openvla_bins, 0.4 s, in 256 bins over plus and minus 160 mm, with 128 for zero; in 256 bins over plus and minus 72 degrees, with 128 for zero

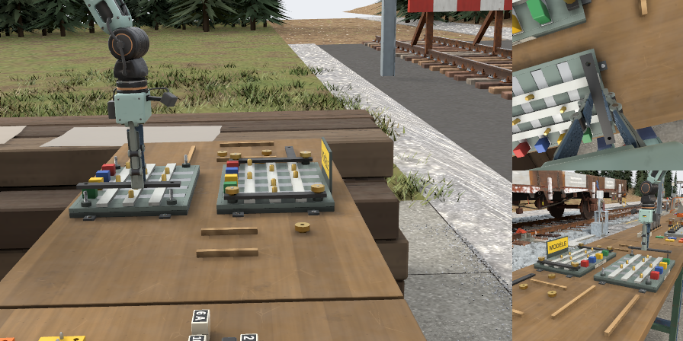R -251 13 1479, 3 97 23, 1 23 -97, 23. Base. Camera 439, -2 -97 -24

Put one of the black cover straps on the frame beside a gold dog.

126 131 128 128 128 129 25 128 128 128
